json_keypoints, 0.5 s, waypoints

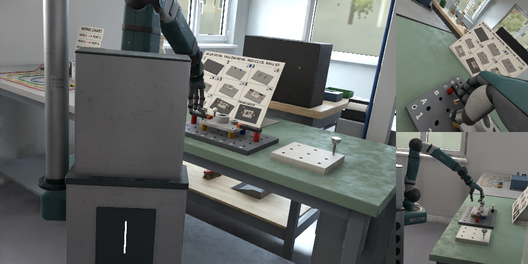R 472 -190 942, 1 -1 -100, 90 -44 1, 35, tips 16 20 125, 21 73 126, 4 67 123. Base. Camera -975 -55 1272, 96 -10 -28, -8 -99 9
{"arm": {"points": [471.5, -188.8, 1061.7, 447.7, -177.3, 941.5, 496.9, -201.7, 941.9], "thumb": [15.6, 20.1, 124.5], "index": [21.2, 73.3, 125.6], "middle": [3.6, 66.6, 122.9]}, "base": [0.0, 0.0, 0.000]}

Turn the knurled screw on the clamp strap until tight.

{"arm": {"points": [463.2, -214.3, 1056.8, 437.6, -199.6, 936.8, 488.4, -228.9, 936.7], "thumb": [15.5, 20.2, 124.5], "index": [21.2, 74.2, 125.6], "middle": [4.6, 74.1, 125.6]}, "base": [0.4, 0.0, -0.001]}
